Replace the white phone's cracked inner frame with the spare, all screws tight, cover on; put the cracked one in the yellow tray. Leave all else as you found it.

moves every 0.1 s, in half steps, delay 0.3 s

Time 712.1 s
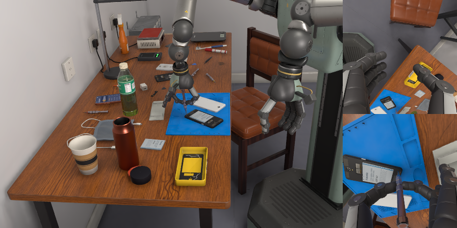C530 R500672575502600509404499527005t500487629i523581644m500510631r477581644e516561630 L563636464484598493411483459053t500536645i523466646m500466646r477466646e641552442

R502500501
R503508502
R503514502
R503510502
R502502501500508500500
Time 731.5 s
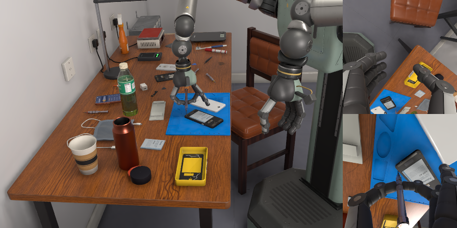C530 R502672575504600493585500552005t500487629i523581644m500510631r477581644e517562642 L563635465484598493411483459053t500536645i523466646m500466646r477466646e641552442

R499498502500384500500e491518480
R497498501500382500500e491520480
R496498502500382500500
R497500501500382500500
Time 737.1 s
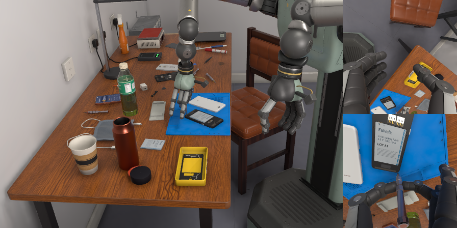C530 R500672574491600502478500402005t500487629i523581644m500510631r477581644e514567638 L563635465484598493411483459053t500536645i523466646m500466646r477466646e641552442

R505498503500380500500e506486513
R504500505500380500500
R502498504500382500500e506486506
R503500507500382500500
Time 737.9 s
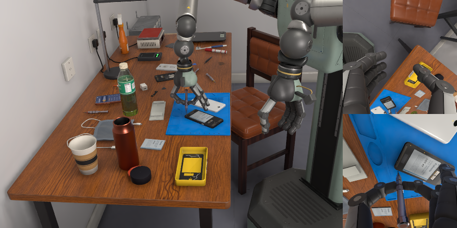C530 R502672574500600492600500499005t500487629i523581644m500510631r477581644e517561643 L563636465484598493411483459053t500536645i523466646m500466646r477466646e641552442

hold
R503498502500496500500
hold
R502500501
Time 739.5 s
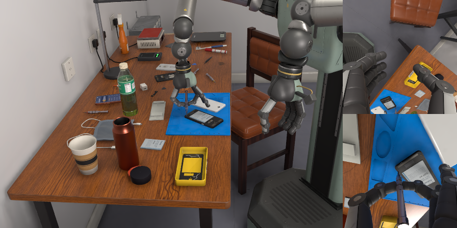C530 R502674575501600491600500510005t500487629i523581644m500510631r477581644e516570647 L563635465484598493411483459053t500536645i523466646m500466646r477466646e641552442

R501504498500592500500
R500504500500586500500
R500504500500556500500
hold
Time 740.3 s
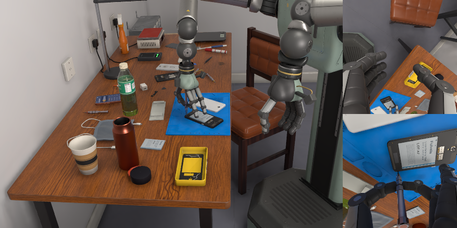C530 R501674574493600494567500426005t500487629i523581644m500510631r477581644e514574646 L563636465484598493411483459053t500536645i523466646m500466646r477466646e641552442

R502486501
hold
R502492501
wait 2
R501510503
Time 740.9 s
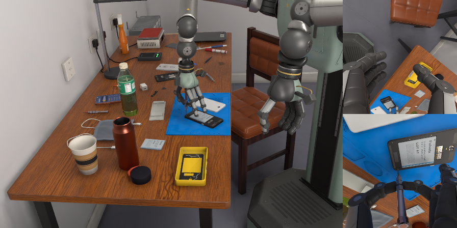C530 R501672574493600494567500425005t500487629i523581644m500510631r477581644e515573646 L563636465484598493411483459053t500536645i523466646m500466646r477466646e641552442

R501518503499500502500
hold
R503502502500506500500e499498497
R502504501500538500500e498500485
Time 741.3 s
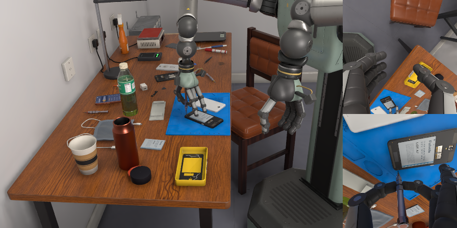C530 R501674574492599494567500425005t500487629i523581644m500510631r477581644e514574646 L563635465484598493411483459053t500536645i523466646m500466646r477466646e641552442

R498504499500572500500
R498502499500590500500
R500504500500594500500
R499504502500592500500e495506474
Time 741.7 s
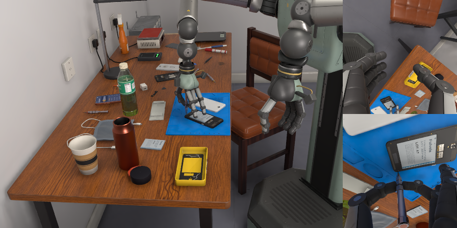C530 R501674574491599496544500410005t500487629i523581644m500510631r477581644e514574644 L563635465484598493411483459053t500536645i523466646m500466646r477466646e641552442

R499504502500592500500e498488468
R499504502500594500500e498488468
R498502503500588500500e501482468
R500504504500554500500
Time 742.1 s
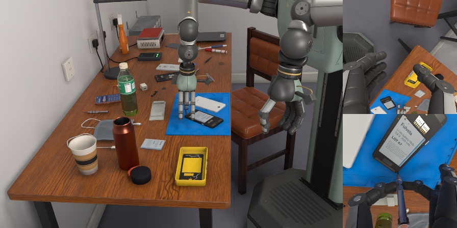C530 R500674574490599501486500401005t500487629i523581644m500510631r477581644e513574639 L563636465484598493411483459053t500536645i523466646m500466646r477466646e641552442

R501502503499520502500
hold
hold
R502494501
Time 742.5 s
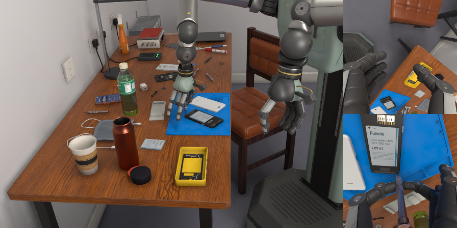C530 R500674574492599506440500420005t500487629i523581644m500510631r477581644e513572636 L563636464484598493411483459053t500536645i523466646m500466646r477466646e641552442

R502486501
hold
R501494503
hold
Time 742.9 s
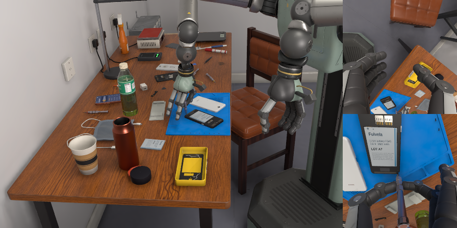C530 R500673574491599506440499420005t500487629i523581644m500510631r477581644e513571636 L563636465484598493411483459053t500536645i523466646m500466646r477466646e641552442

hold
R500492484497460493500e501492498
R500488465491420488500e503488499
R499490462486406489500e502492504
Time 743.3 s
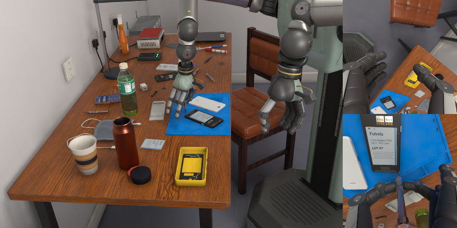C530 R500672574491599506440499420005t500487629i523581644m500510631r477581644e513571636 L563635465484598493411483459053t500536645i523466646m500466646r477466646e641552442

R500494465483408490500e501498510
R501496468480406490500e500502512
R500498469476406493500e500502507
R498500471474406494500e500502504
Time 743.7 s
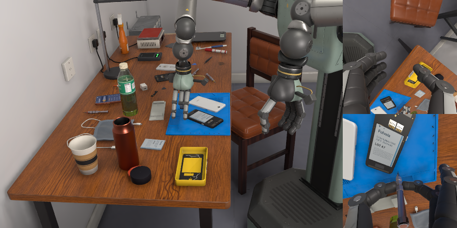C530 R499671567498600495491495401005t500487629i523581644m500510631r477581644e514569637 L563635464484598493411483459053t500536645i523466646m500466646r477466646e641552442

R497500473472406497500e498506499
R498502476469408498500e498508496
R500502477467410501500e496512491
R498504480464410502500e493524491
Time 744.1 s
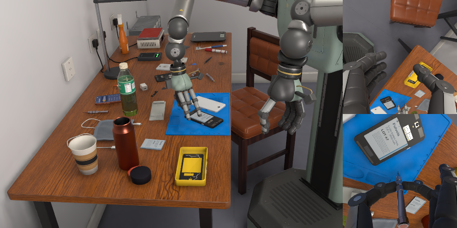C530 R499671560512597481556478420005t500487629i523581644m500510631r477581644e514569638 L563635465484598493411483459053t500536645i523466646m500466646r477466646e641552442

R497504482461410503500
R496506484457414505500e493522480
R498508485456414507500e492524474
R495512488453416509500e493528468
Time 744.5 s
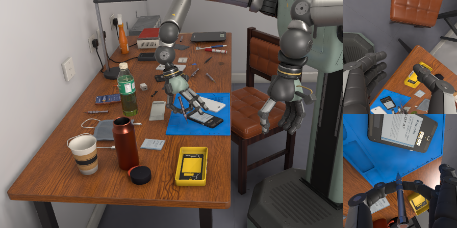C530 R499671554528591471592465481005t500487629i523581644m500510631r477581644e513573636 L563636465484598493411483459053t500536645i523466646m500466646r477466646e641552442

R494512490450418510500e496528460
R494516494449420512500e497534459
R495518497451424513500e497528454
R498512499469454509500e498518468
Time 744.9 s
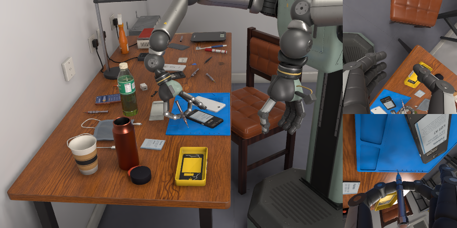C530 R498674551545582465583476550005t500487629i523581644m500510631r477581644e512578630 L563636465484598493411483459053t500536645i523466646m500466646r477466646e641552442

R500502500489484503500e500508484 Le496500500
hold
hold
hold
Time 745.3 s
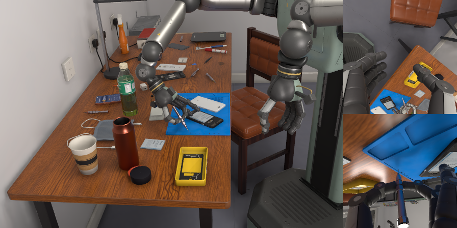C530 R497676550555576464554500584005t500487629i523581644m500510631r477581644e511581624 L563635464484598493411483459053t500536645i523466646m500466646r477466646e641552442

hold
R502502504501500503500
R502506504
R503504502
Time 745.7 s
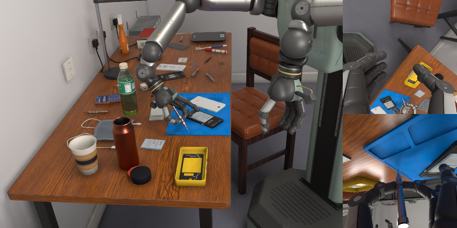C530 R497677550555576465554500584005t500487629i523581644m500510631r477581644e511581624 L563636465484598493411483459053t500536645i523466646m500466646r477466646e641552442

R504502500
hold
hold
hold
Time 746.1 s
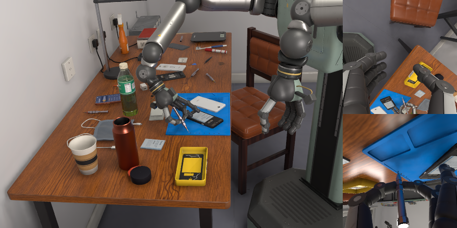C530 R497678550554576465554500584005t500487629i523581644m500510631r477581644e511582625 L563636465484598493411483459053t500536645i523466646m500466646r477466646e641552442

hold
hold
hold
hold
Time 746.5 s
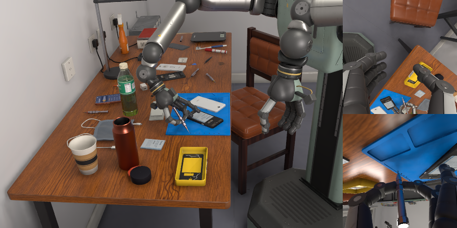C530 R497678550554576465554500584005t500487629i523581644m500510631r477581644e511582625 L563636465484598493411483459053t500536645i523466646m500466646r477466646e641552442

hold
R503496502
hold
R502494501
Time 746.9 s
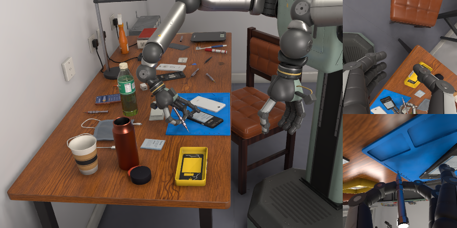C530 R497678550554576465554500584005t500487629i523581644m500510631r477581644e511582625 L563636465484598493411483459053t500536645i523466646m500466646r477466646e641552442

R502492501
R504488498504500505500
R517480491519500530500e506462494
R528472484535500555500e513430482
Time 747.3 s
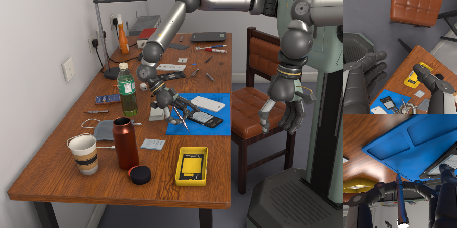C530 R498677550554576465554500584005t500487629i523581644m500510631r477581644e511581625 L563636465484598493411483459053t500536645i523466646m500466646r477466646e641552442

R535468481542498567500
R534476483539498563500
R520488491525500540500
R505496499510500515500
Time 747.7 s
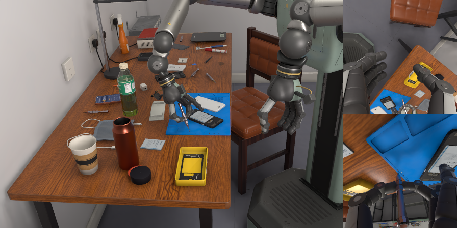C530 R502672547525595484554500584005t500487629i523581644m500510631r477581644e514568621 L563635465484598493411483459053t500536645i523466646m500466646r477466646e641552442

R498500503
hold
hold
hold
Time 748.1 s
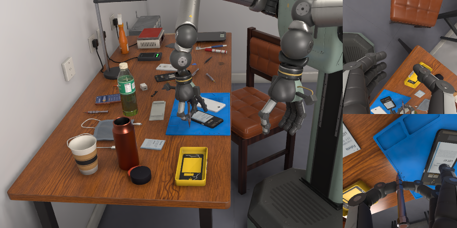C530 R504671546507600495554500584005t500487629i523581644m500510631r477581644e516562614 L563636464484598493411483458053t500536645i523466646m500466646r477466646e641552442

R504498500
R504498500
hold
hold
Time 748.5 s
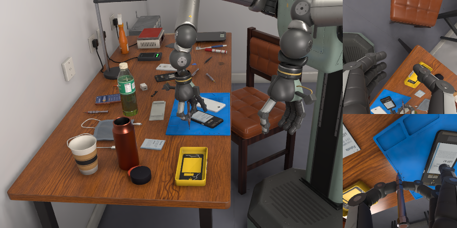C530 R504671546508600495554500584005t500487629i523581644m500510631r477581644e516562614 L563636464484598493411483459053t500536645i523466646m500466646r477466646e641552442

hold
hold
hold
hold
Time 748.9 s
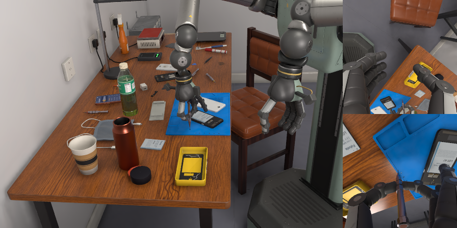C530 R504671546508600495553500584005t500487629i523581644m500510631r477581644e516562613 L563636464484598493411483458053t500536645i523466646m500466646r477466646e641552442

R521496515500458500500e497506505
R539492528500414500500
R549492531498398499500e503490507
R549490531500396500500e505486503
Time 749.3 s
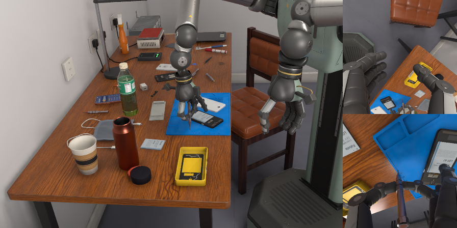C530 R507671548509600497534500594005t500487629i523581644m500510631r477581644e516563614 L563636464484598493411483459053t500536645i523466646m500466646r477466646e641552442

R547492530501396498500e510476494
R549492531501396498500e509478493
R555498533501396498500e504490498
R558504535501396498500e506488494
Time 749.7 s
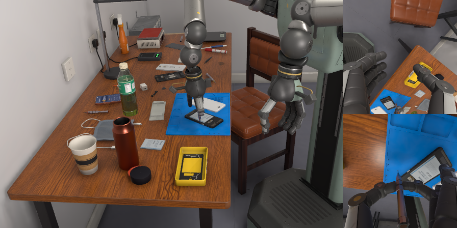C530 R517669554508600504458499591005t500487629i523581644m500510631r477581644e518558615 L563636465484598493411483459053t500536645i523466646m500466646r477466646e641552442

R560508536501398498500e512480488
R561510534499398497500e514476485
R547510526498398499500
R530510516500404500500
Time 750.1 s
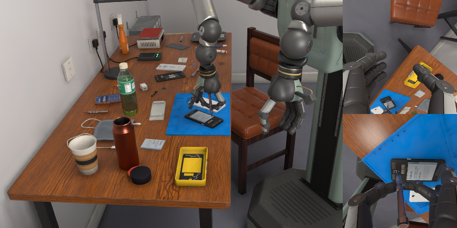C530 R528670560504599509410499544005t500487629i523581644m500510631r477581644e519555614 L563636465484598493411483458053t500536645i523466646m500466646r477466646e641552442

R515506506501440498500
R504502505501480498500
hold
hold
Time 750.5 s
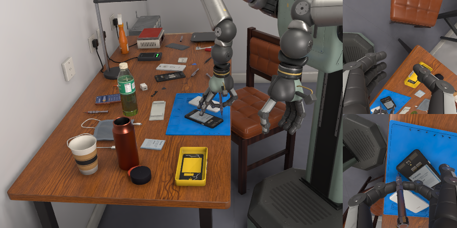C530 R535672564498599510402500480005t500487629i523581644m500510631r477581644e522551610 L563636464484598493411483458053t500536645i523466646m500466646r477466646e641552442

hold
hold
hold
R499500502
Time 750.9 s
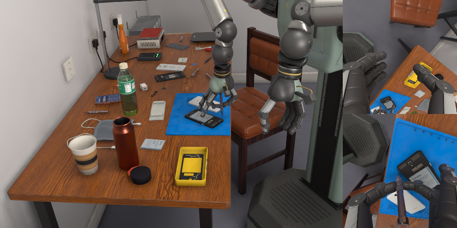C530 R535672564498599510402500480005t500487629i523581644m500510631r477581644e522551611 L563636465484598493411483459053t500536645i523466646m500466646r477466646e641552442

hold
hold
R501498503
hold
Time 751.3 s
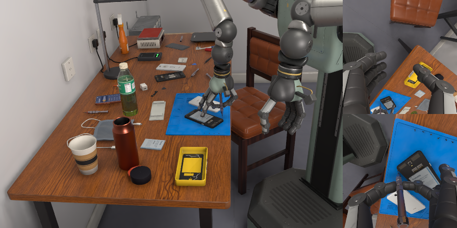C530 R535673564498599510402500480005t500487629i523581644m500510631r477581644e521551611 L563636464484598493411483459053t500536645i523466646m500466646r477466646e641552442

R501498503499498502500
hold
R501498503500500500500
hold
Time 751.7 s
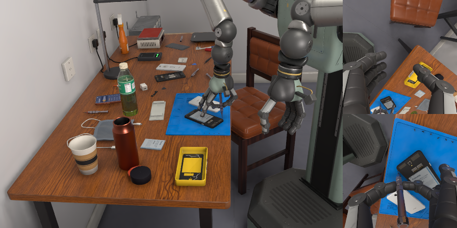C530 R535673564497599510402500479005t500487629i523581644m500510631r477581644e522551611 L563636464484598493411483458053t500536645i523466646m500466646r477466646e641552442

R502500501
R502502501
hold
R498502503
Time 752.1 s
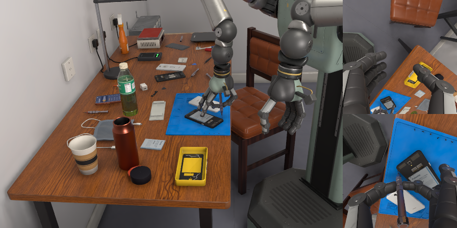C530 R535673564497599510402500479005t500487629i523581644m500510631r477581644e522551611 L563636464484598493411483458053t500536645i523466646m500466646r477466646e641552442

hold
R497500505497500501500
R497500505
R498500508
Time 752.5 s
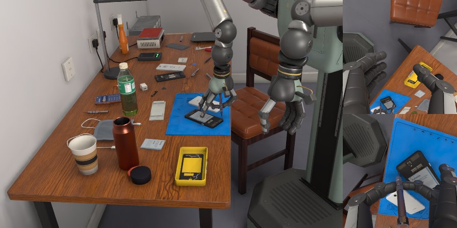C530 R535673564497599510402500479005t500487629i523581644m500510631r477581644e521552611 L563636464484598493411483459053t500536645i523466646m500466646r477466646e641552442

R499500506
R498498503
R498498503
hold
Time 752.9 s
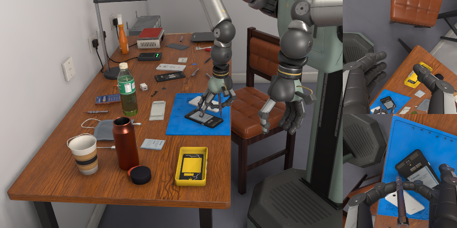C530 R534673565497600509402499479005t500487629i523581644m500510631r477581644e521552612 L563636464484598493411483459053t500536645i523466646m500466646r477466646e641552442

hold
hold
hold
hold
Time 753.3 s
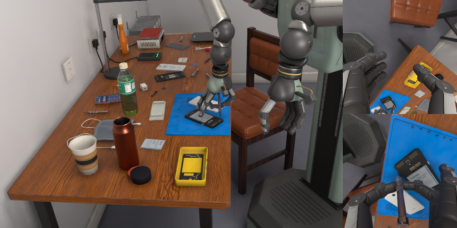C530 R533673565497600509402499479005t500487629i523581644m500510631r477581644e521552613 L563636464484598493411483459053t500536645i523466646m500466646r477466646e641552442

hold
hold
hold
hold
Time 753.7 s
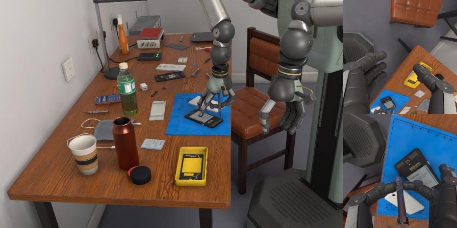C530 R533673565497600509402499479005t500487629i523581644m500510631r477581644e521552613 L563636464484598493411483459053t500536645i523466646m500466646r477466646e641552442

hold
hold
R502498501
hold
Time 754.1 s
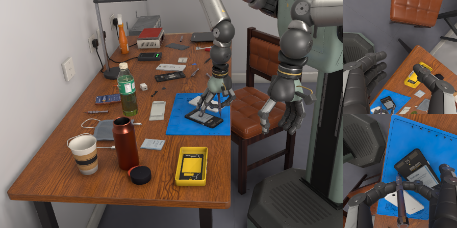C530 R533673565497600509402499479005t500487629i523581644m500510631r477581644e521552613 L563636464484598493411483459053t500536645i523466646m500466646r477466646e641552442

R503498499
hold
hold
R503500502
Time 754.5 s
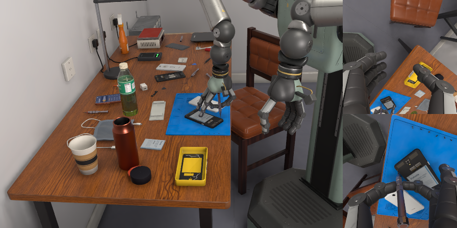C530 R534673565497600509402499479005t500487629i523581644m500510631r477581644e521552612 L563636464484598493411483459053t500536645i523466646m500466646r477466646e641552442

hold
hold
hold
R501502503
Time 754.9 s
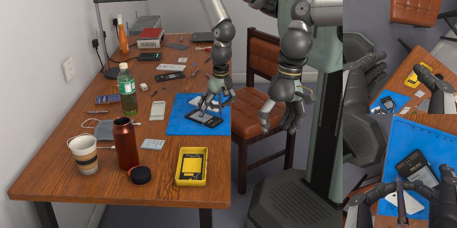C530 R534673565497600509402499479005t500487629i523581644m500510631r477581644e521552612 L563636464484598493411483459053t500536645i523466646m500466646r477466646e641552442

R501506503
hold
R501502503500508500500
R502502504500548500500
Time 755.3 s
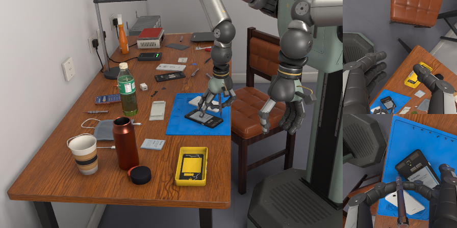C530 R534674565497600509402499479005t500487629i523581644m500510631r477581644e521552612 L563635464484598493411483459053t500536645i523466646m500466646r477466646e641552442

R501502505500594500500
R500502507500614500500e483526529
R503502507500620500500
R505502508500620500500
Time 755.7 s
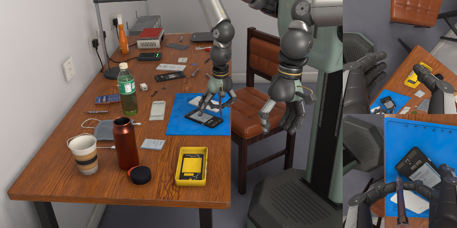C530 R534674565500600509401499515005t500487629i523581644m500510631r477581644e519555614 L563636464484598493411483458053t500536645i523466646m500466646r477466646e641552442

R506502506500620500500e485530540
R504502505500622500500e488526540
R505502503500620500500
R505502503500620500500
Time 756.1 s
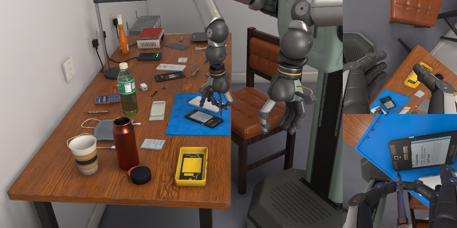C530 R535674566508600505449500586005t500487629i523581644m500510631r477581644e516560623 L563636464484598493411483459053t500536645i523466646m500466646r477466646e641552442

R508502502500620500500e493522535
R506502501500620500500e496518526
R505502499500620500500
R505502499500620500500
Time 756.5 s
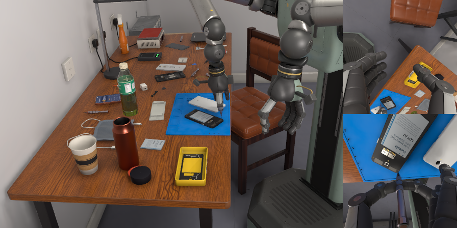C530 R536674566508600497534500594005t500487629i523581644m500510631r477581644e514565631 L563636465484598493411483459053t500536645i523466646m500466646r477466646e641552442

R503502499500622500500e496514507
R503502499500620500500t500521484m500467468
R504502498500620500500
R501502498500620500500e497508477
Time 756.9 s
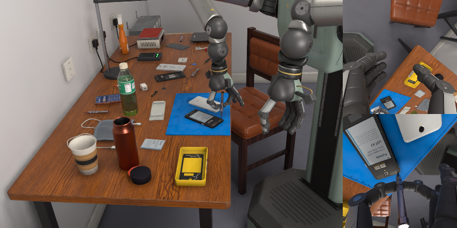C530 R536674565502600491595501532005t500487629i523581644m500510631r477581644e514569634 L563636465484598493411483459053t500536645i523466646m500466646r477466646e641552442

R501502498500622500500
R499502497500620500500e498504464
R498502499500618500500
R497502501500618500500
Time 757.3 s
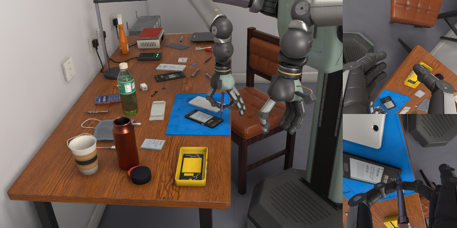C530 R536674564493599492577500436005t500487629i523581644m500510631r477581644e513570630 L563635465484598493411483459053t500536645i523466646m500466646r477466646e641552442

R497502501500618500500e500506469
R499502502500620500500e505486464
R498502503500622500500e507484469
R497502505500622500500
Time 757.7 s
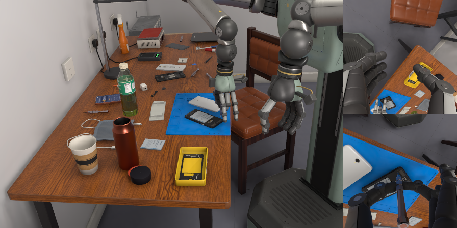C530 R535674564490599499512500401005t500487629i523581644m500510631r477581644e513571623 L563636465484598493411483459053t500536645i523466646m500466646r477466646e641552442

R497502505500612500500
R500502504500570500500e499508495
R501502503500526500500
R502502504
